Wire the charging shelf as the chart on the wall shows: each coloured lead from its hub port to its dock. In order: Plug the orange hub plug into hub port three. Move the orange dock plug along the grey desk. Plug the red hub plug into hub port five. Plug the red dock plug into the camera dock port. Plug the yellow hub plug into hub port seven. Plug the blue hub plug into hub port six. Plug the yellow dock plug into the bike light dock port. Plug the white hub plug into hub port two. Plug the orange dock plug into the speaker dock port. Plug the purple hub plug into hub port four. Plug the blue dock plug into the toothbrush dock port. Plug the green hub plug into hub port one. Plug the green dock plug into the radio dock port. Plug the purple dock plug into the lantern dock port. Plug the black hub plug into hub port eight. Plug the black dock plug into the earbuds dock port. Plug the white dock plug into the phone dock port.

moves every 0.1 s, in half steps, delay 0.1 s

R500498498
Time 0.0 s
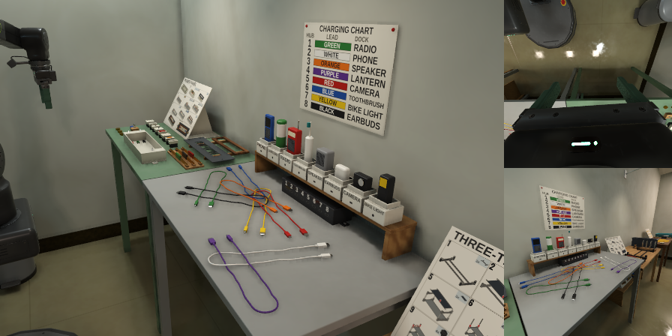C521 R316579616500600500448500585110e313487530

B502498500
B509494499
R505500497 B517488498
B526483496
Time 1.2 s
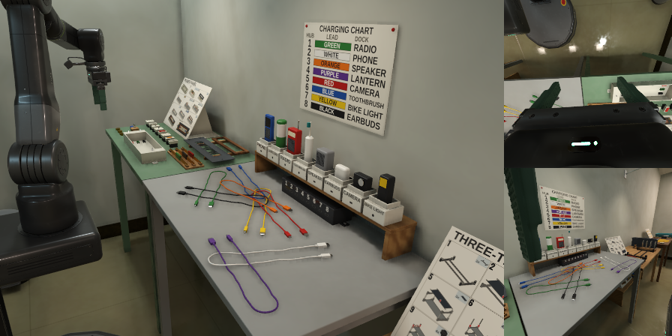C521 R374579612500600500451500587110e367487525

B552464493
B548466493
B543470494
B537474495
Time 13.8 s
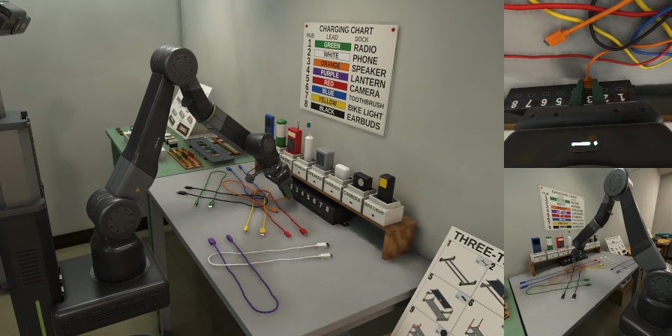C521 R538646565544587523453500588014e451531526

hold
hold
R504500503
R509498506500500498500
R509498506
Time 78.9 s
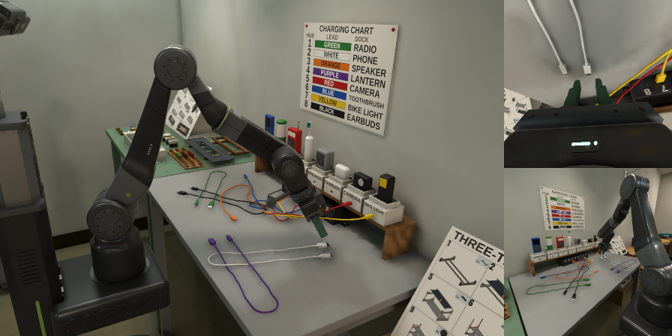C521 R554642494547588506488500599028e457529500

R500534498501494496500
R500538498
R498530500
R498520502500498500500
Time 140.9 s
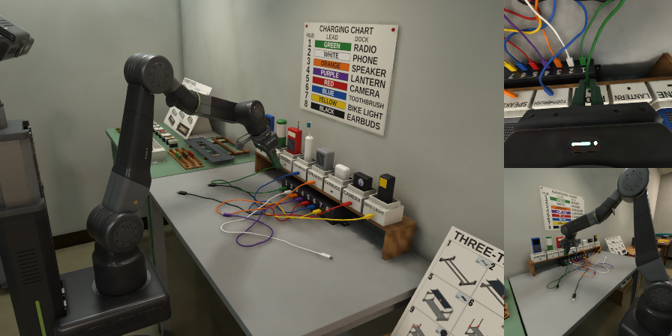C521 R529625583543588522454500589009e435536522

R511500506
R511498504
R511496504
R515500505
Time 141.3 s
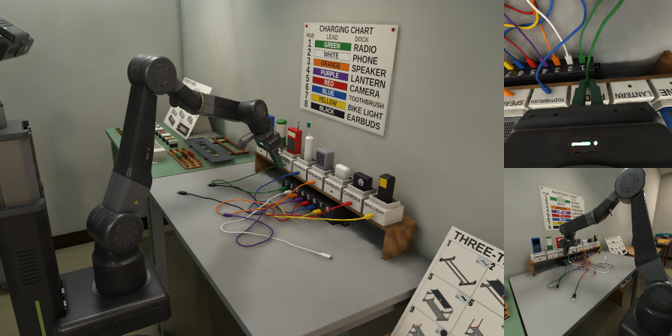C521 R531625585541588522453500589009e437537523

R517500508
R521500508
R519500508
hold
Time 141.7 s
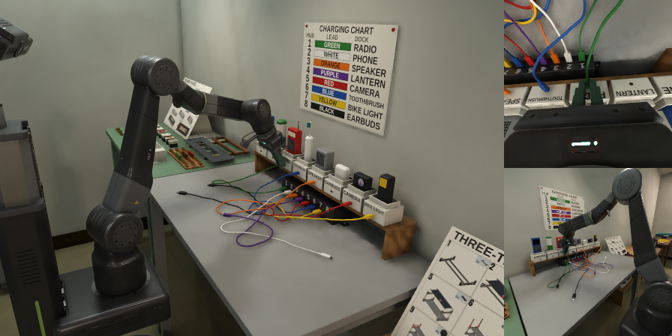C521 R532625585540589521453500588009e439538525

hold
R508500502
R502500498
R500500498
R498500498
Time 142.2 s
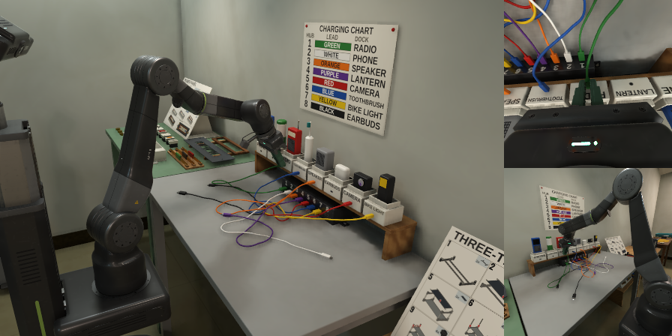C521 R532625585542588522453500588009e438538524

hold
hold
hold
R500498498500500500510
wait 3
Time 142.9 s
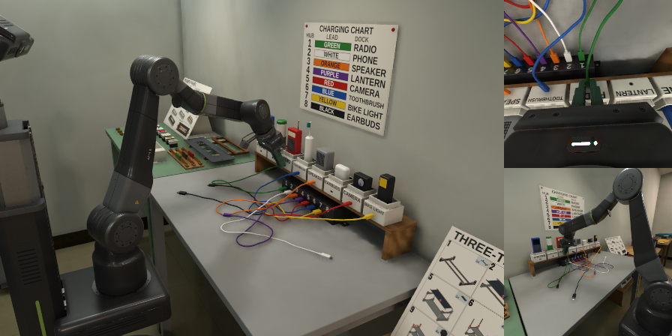C521 R532625585542588522453500588010e438537524

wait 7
R498498500
hold
hold
hold
R486478491
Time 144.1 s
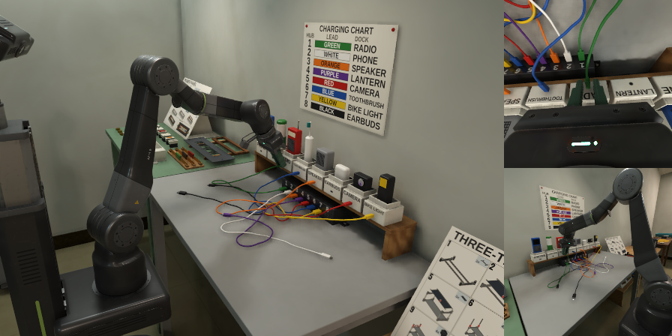C521 R532625585542588522453500589019e438538524

R471460482500494500503
R461470471500470500500
R457492462500446502500
R457506460500436500500
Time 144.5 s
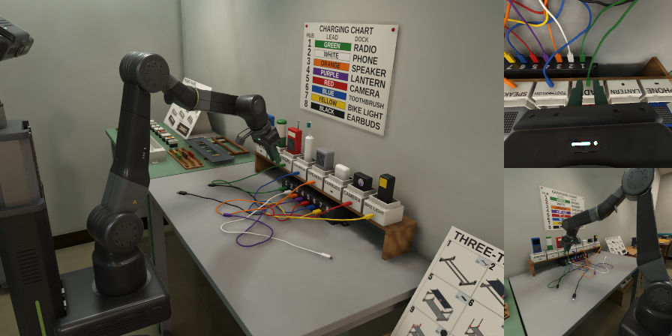C521 R525620580536588530435500576022e431534516

R457510460500434500500
R457512460500432500500
R456512458500430500500
R456514458500430500500
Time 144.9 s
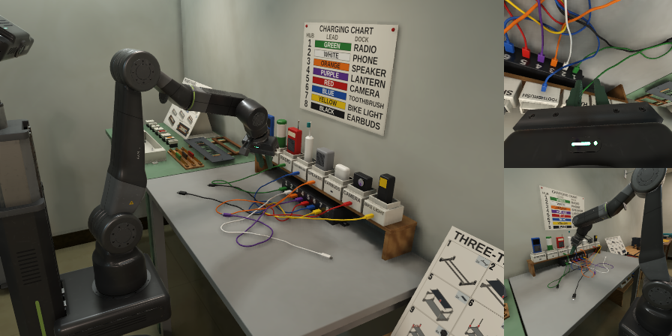C521 R515622571517588544406500535022e429532509

R456516458498430500500
R456520456498432500500
R456522456500432502500
R456522456500430502500
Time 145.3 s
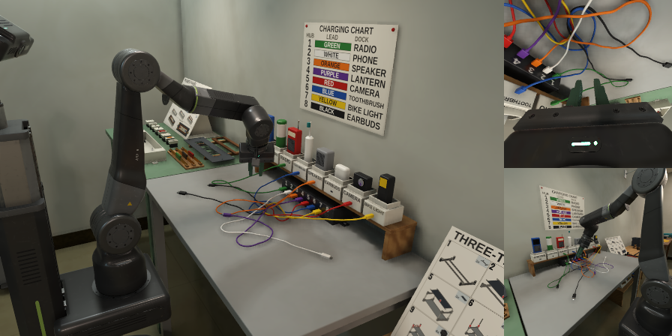C521 R506626562493588547401500484022e431533507

R456524454498430500500
R456528454498432500500
R456530454500432500500
R457530452500432500500
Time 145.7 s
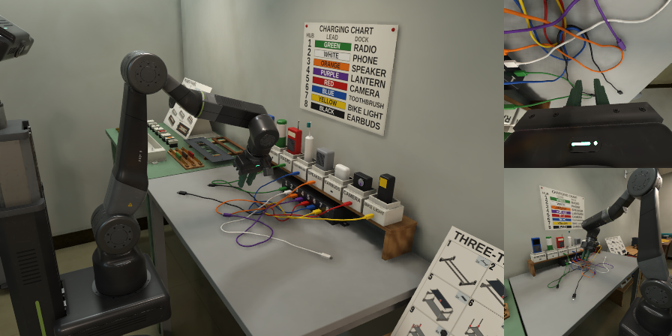C521 R497632552470588537423501437022e436534508

R459530451498432500500
R461530453498432500500
R462528457500438500500
R472520468500454500500
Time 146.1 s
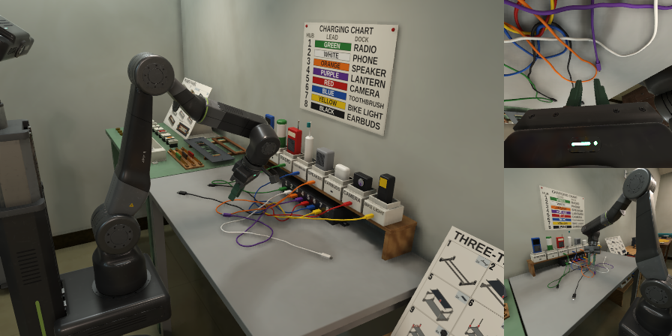C521 R488639542457588518462501407022e439535510

R482512478498470500500
R490506490498484500500
R495502495
hold
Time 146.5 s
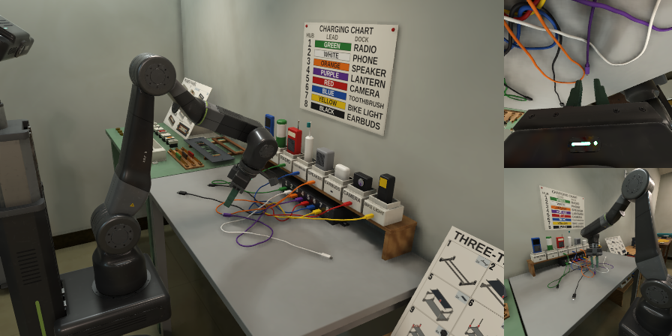C521 R486641539454588511477500403022e439535511

R500500500500500500500
hold
hold
R498508500500506498500
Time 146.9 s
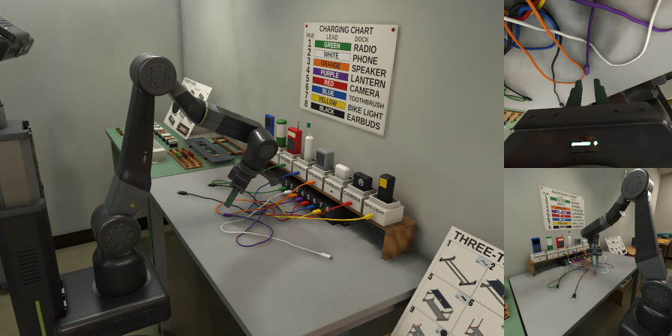C521 R486641539454588511477500403022e440535511

R496518501499514494500
R496530501497516493500
R496536501497512493500
R498532500499508496500
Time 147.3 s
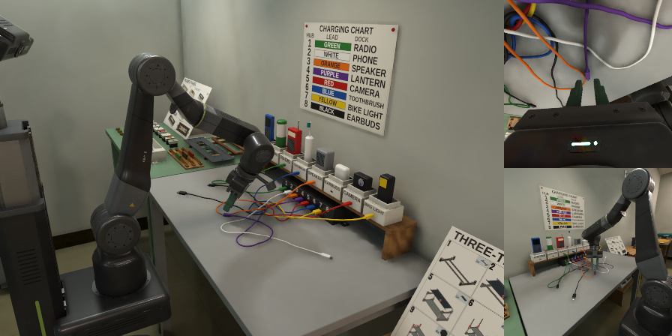C521 R485647539459590514467500406022e440535511

R498520500
R500508500500500500500
R500502500
hold
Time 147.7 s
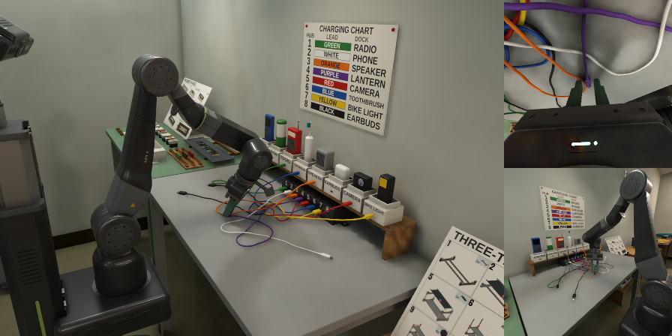C521 R485650539460591514466500406022e441536512

R498500500500500500478
R498498500
hold
hold
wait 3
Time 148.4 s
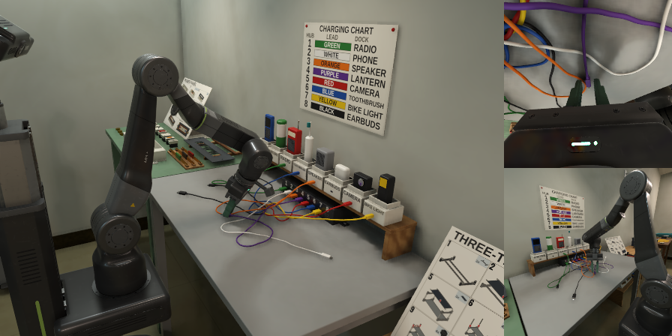C521 R485650539460590514466500406009e441536512

hold
hold
hold
R498474500
R500448502500502500500
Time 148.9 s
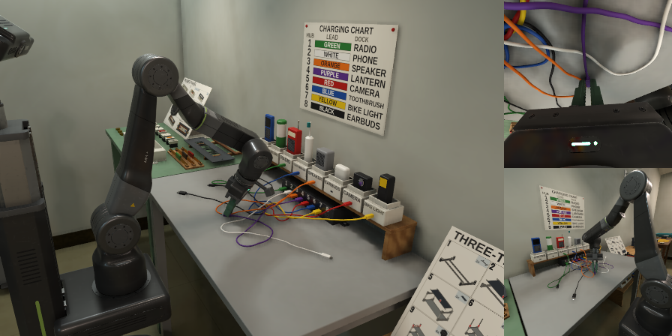C521 R485648539460590514466500406008e440535511

R497428514500512500500
R493422531500526500500
R492432549502542500500
R493448564502552502500
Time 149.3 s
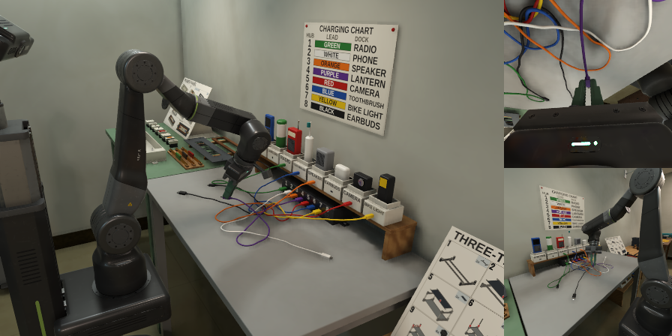C521 R484633546464591522449500414008e429532507

R494458568502556502500
R496460569502558500500
R497464565504560501500
R501468562504558501500
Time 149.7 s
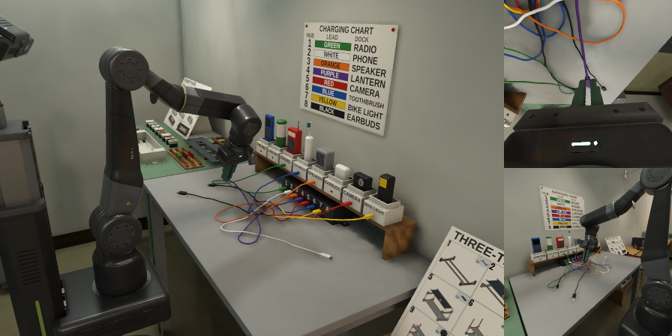C521 R483624561476590536417500444008e421531504

R505474556502558500500
R509478553502558500500
R512484550502558500500
R515488548502558500500
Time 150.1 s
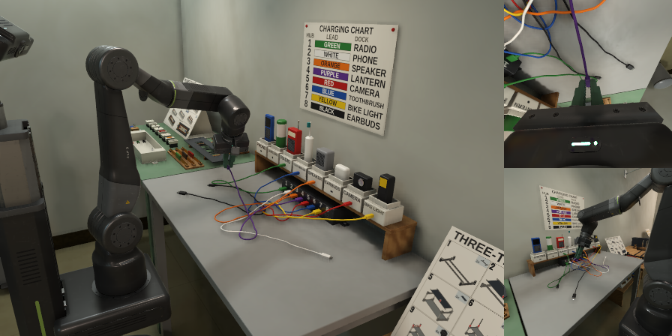C521 R485619573493590544401500485008e417530501

R515492544502558500500
R518494541502558498500
R518494541502560498500
R518492541502560498500
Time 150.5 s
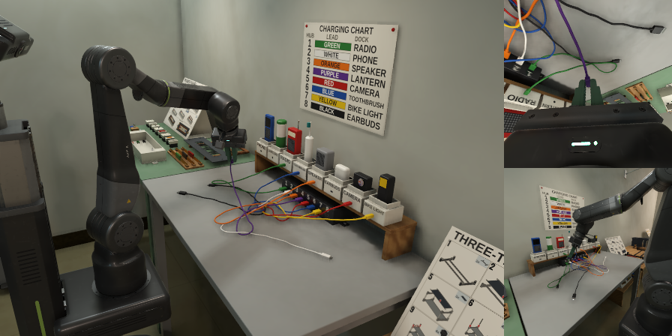C521 R489618582513589544404500529008e415530502

R520494541502558498500
R526496540502558498500
R543500540502562498500
R561506539502562498500
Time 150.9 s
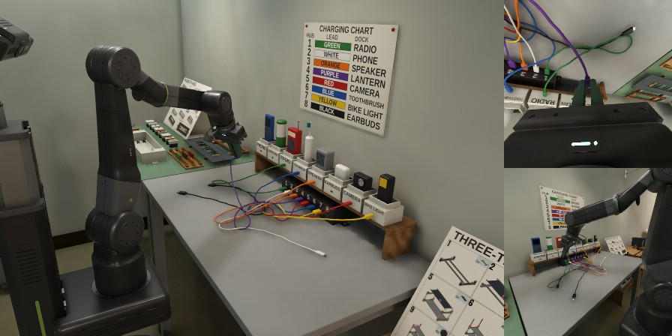C521 R496617591532588534427501568008e418531509

R574514538502556498500
R578520537502546498500
R567524530502526500500
R554524524500510500500
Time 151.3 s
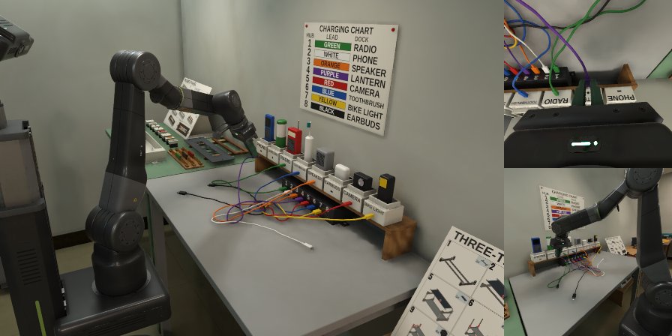C521 R512622600542588522453500588008e429536525

R539514516500502498500
R526506512
R511500504
hold
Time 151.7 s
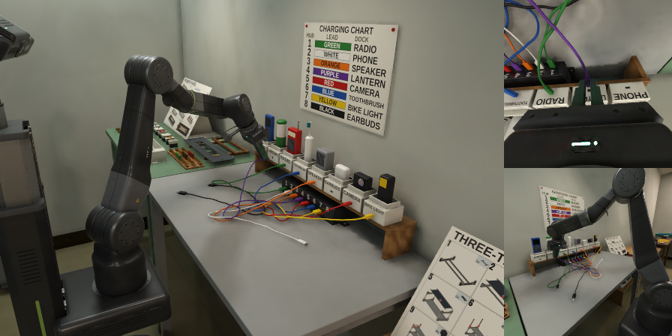C521 R518624603542588522454500589008e433538529

hold
R498498498
R500498498
R504498501503500496500
R509498504503500495500
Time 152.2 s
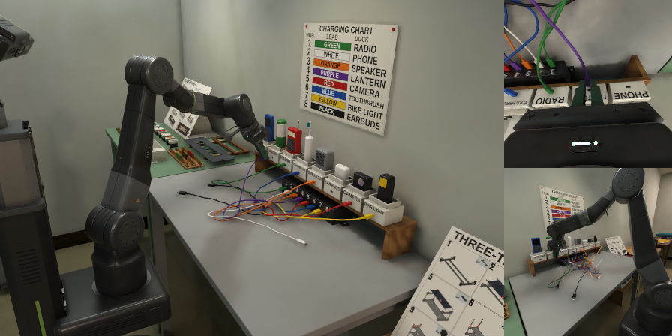C521 R519624603543587522454500589008e433538529

R511498504503500496500
R511498504
R508498502
R506498501
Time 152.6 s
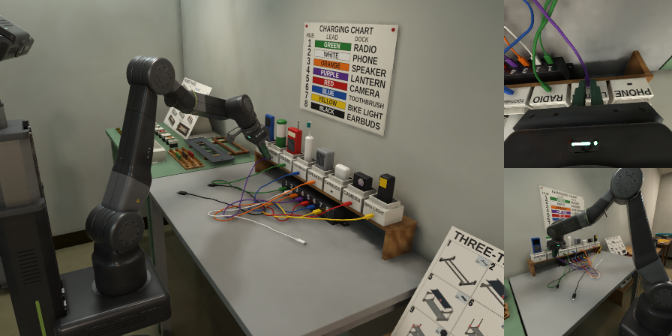C521 R521624604544587523454500589008e434539530

R506498501
hold
hold
R505498503
R509498504
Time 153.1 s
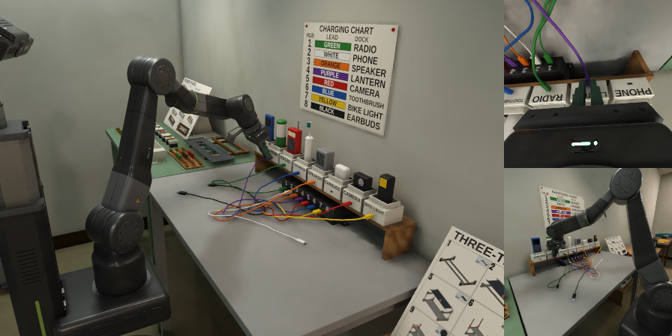C521 R521624604544587523454500589008e434539531

R515498507
R519498508
R517498508
R511498504
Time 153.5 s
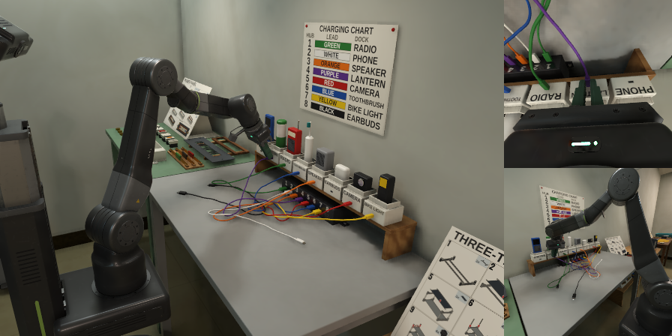C521 R522624605543587523454500589008e436540532

hold
hold
R506498501
R500498500
R498498498
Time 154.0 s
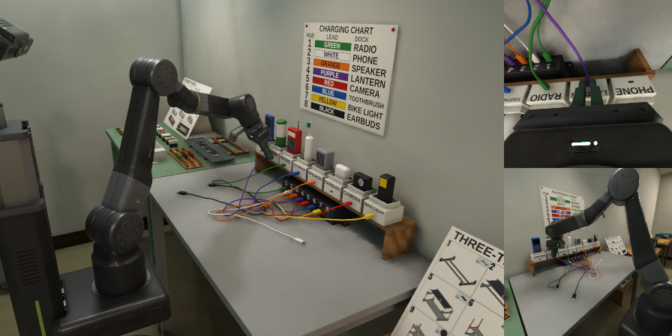C521 R522624605544587523454500589008e435539532

R498498498
hold
R498498498
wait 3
R500498498500500500510
hold
hold
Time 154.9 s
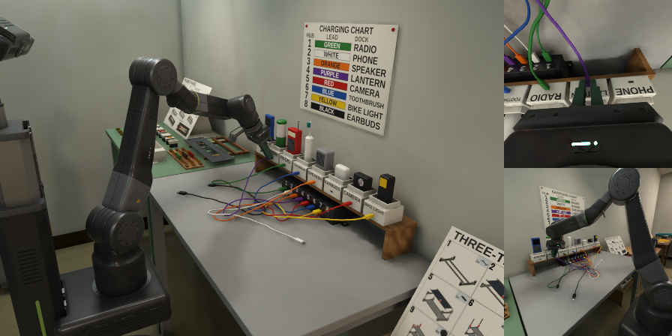C521 R522624605544587523454500589008e435539531

hold
hold
hold
hold
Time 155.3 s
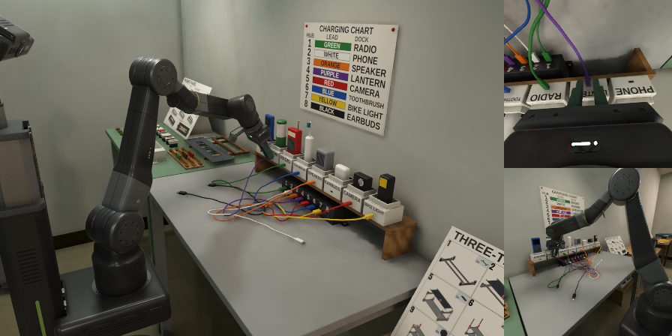C521 R523624605545586523454500589018e435539531

hold
R485478493
R468462485500494500509
R443472478500472500500
R423498476500452500500
R415512476500440500500
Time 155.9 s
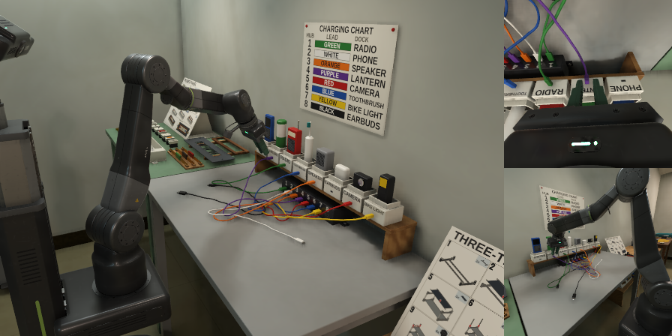C521 R514619602541586529441500581027e428535522

R415520478500434502500
R421522479500434502500
R422522482498434502500
R424522484498432502500
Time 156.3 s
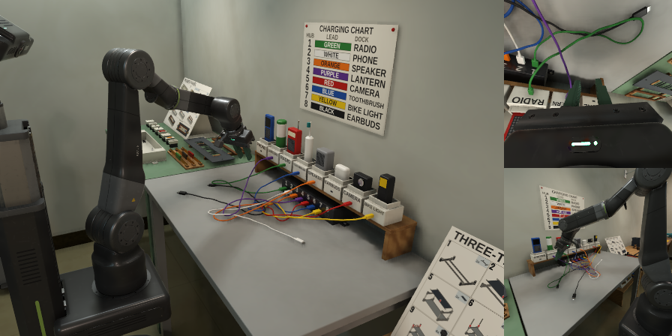C521 R496624597522587545410500544027e422532513

R426522485500432502500
R426522483500434502500
R426524481498434502500
R426522481498432502500
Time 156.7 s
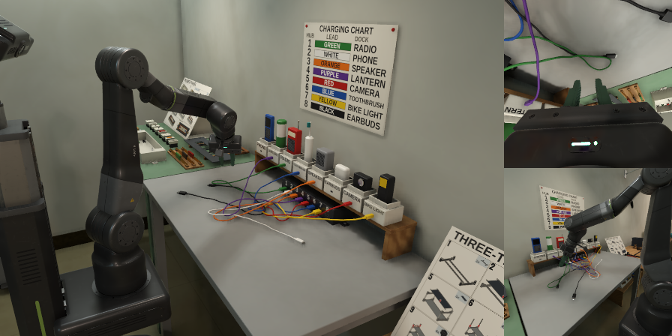C521 R479629594498587549400501495027e421531510

R427522479498432502500
R427524479498434502500
R427524479498434500500
R429522477500434500500
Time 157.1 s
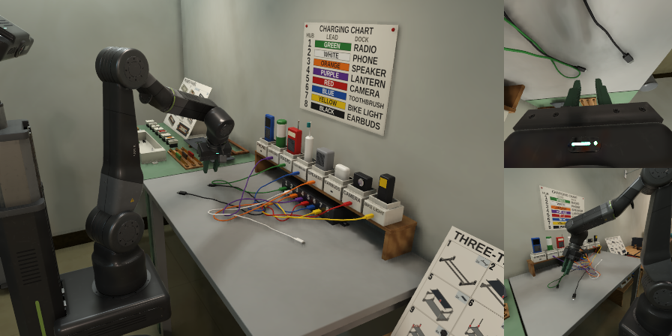C521 R463634589475588541415500447027e421531511

R430522475500434502500
R432522476498434500500
R435520478498438500500
R453514482500456500500
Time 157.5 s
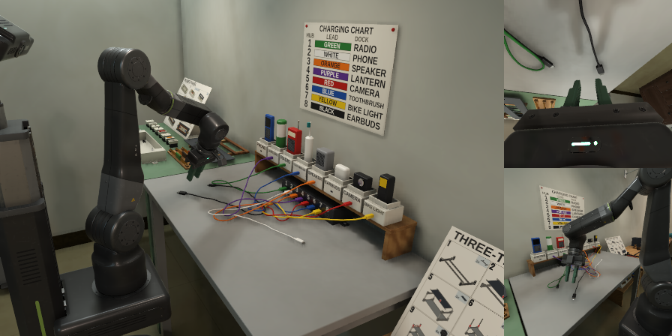C521 R448639584459588523451500413027e421532515

R474510488500474500500
R487504493500486500500
R495502497500494500500
hold
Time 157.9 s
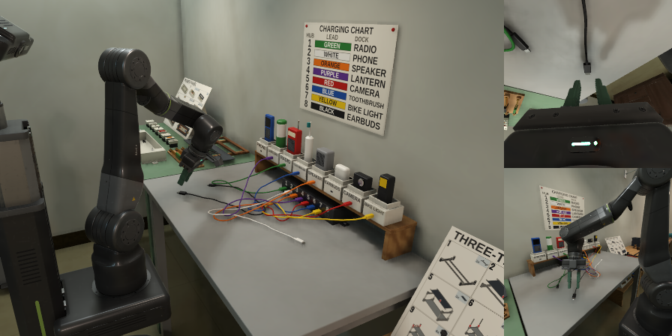C521 R442641582456588515468500405027e421532516

hold
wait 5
R502512498500502500500
R502526498498504500500
R502536500498504500500
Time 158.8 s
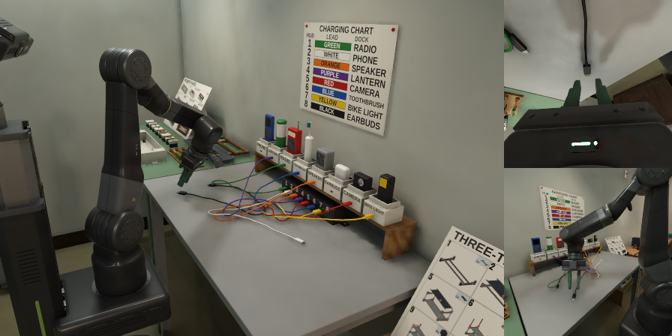C521 R443644582456588515467500406027e422533518

R502538500500504498500
R500532498
R498520498
R500508498
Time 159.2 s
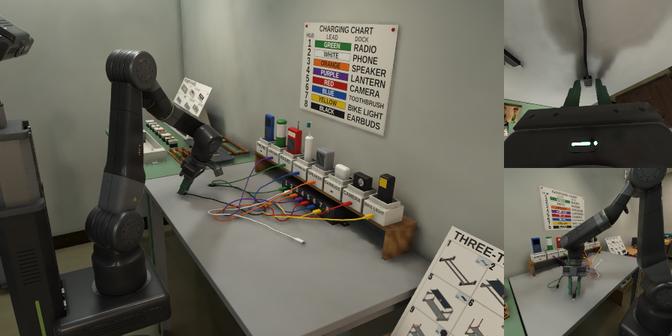C521 R443651582457589516465500406027e424534522

R500502498
hold
R500498500500500500472
hold
hold
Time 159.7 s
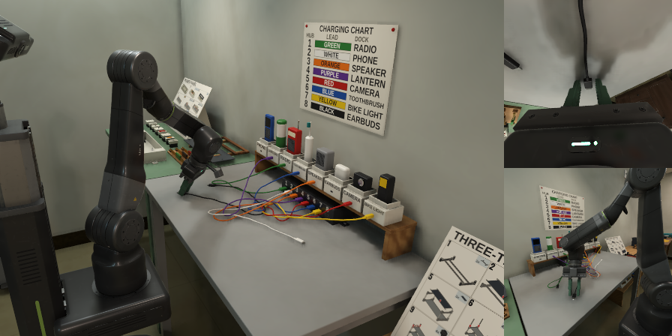C521 R443651582457589516465500406027e424534522

R498500498
hold
hold
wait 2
R500474498
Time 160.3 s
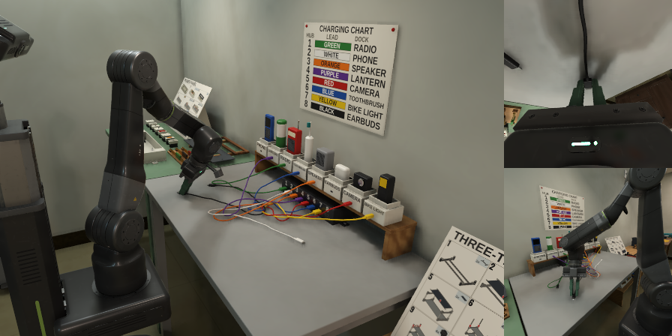C521 R443651582457589516465500406015e424534522

R505450495500504500500
R524440483500516500500
R543444468500530500500
R558452457500540500500
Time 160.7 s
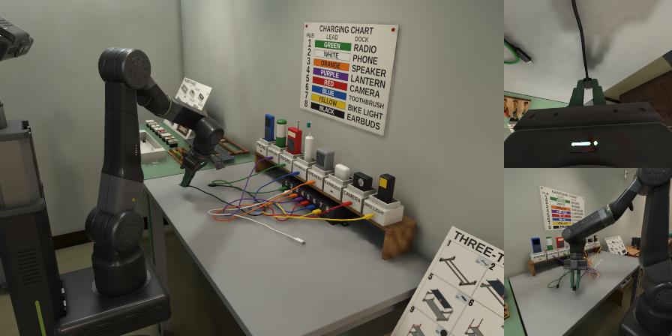C521 R448639579459589521454500411015e420532512

R565464452500544500500
R569470451500546500500
R569472451500546500500
R569474451500546500500
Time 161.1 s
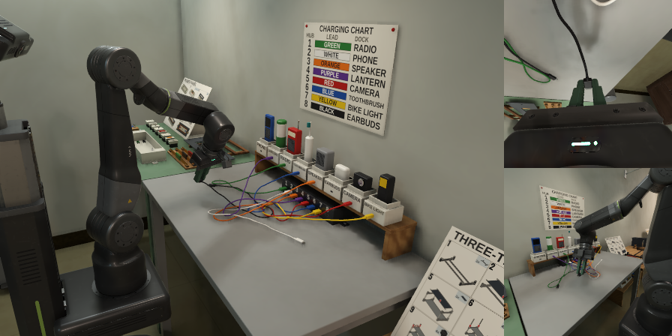C521 R463632568468588534426500432015e417530503

R570476449500548500500
R570478447500550500500
R572482448500552500500
R573486446500552500500
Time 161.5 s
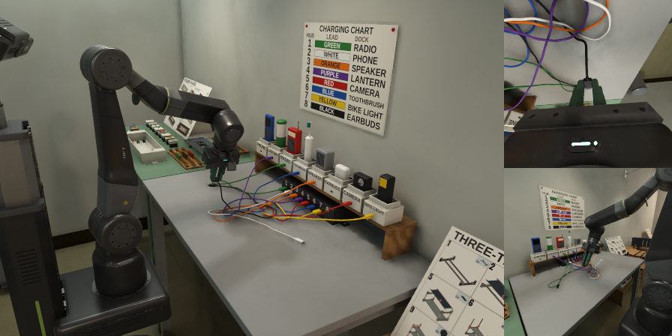C521 R479627557483588544406500465015e414530498

R573488444498554500500
R573490444498554498500
R573492444500554498500
R571492443500554498500
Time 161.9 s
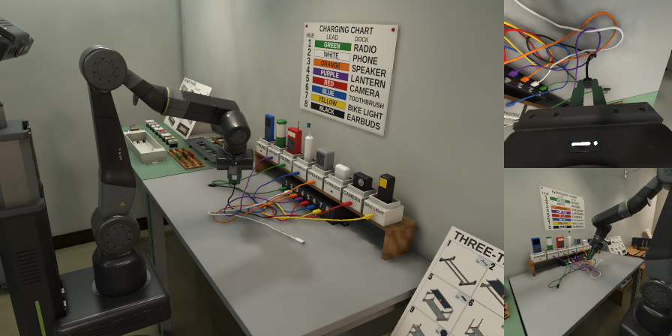C521 R495625544502588548400500505015e413530497

R573492444500554500500
R575492446498554500500
R576496448498556500500
R579498453500556498500
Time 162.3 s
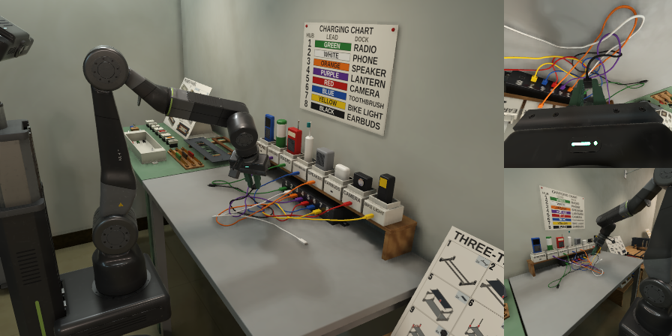C521 R511624532521588543411499545015e416530497

R585500456500554498500
R586500461498554498500
R587502467498554498500
R589510474500550498500
